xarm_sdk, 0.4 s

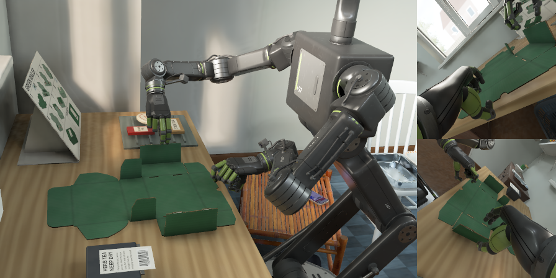R 492 -185 104, 0 7 -100, -4 100 7, 53, tips 15 14 124, 24 83 125, 6 82 125, -10 40 66, -21 39 59. L 343 30 30, 54 4 -84, -84 -5 -55, 29, tips 16 -17 107, 16 -77 108, 6 -44 74, -10 -40 66, -22 -39 60. Base. Camera 699 1161 739, -24 -87 -42, -97 23 7
right.set_servo_cartesian([491.6, -184.8, 103.6, 175.8, -0.1, -177.8])
right.set_gripper_position(468)
right.move_thumb(15.2, 14.4, 124.4)
right.move_index(23.5, 82.6, 125.4)
right.move_middle(6.2, 81.9, 125.2)
right.move_ring(-9.8, 40.1, 65.6)
right.move_little(-21.5, 38.8, 59.2)
left.set_servo_cartesian([343.0, 29.7, 29.6, -147.0, 0.3, -86.3])
left.set_gripper_position(254)
left.move_thumb(15.9, -16.8, 106.6)
left.move_index(16.2, -77.2, 107.5)
left.move_middle(6.1, -43.8, 74.3)
left.move_ring(-9.7, -40.2, 66.2)
left.move_little(-21.5, -39.3, 60.0)
base.move(0.0, 0.0, 0.0)

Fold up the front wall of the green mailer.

right.set_servo_cartesian([491.5, -185.2, 70.0, 175.7, -0.1, -177.8])
right.set_gripper_position(343)
right.move_thumb(15.3, 20.3, 124.4)
right.move_index(23.5, 74.7, 125.4)
right.move_middle(6.2, 72.9, 125.1)
right.move_ring(-9.8, 40.2, 65.5)
right.move_little(-21.3, 38.8, 59.0)
left.move_thumb(15.8, -16.5, 106.7)
left.move_index(16.2, -77.3, 107.6)
left.move_middle(6.1, -43.9, 73.8)
left.move_ring(-9.8, -40.2, 65.4)
left.move_little(-20.9, -39.2, 59.2)
base.move(0.0, -0.1, 0.0)
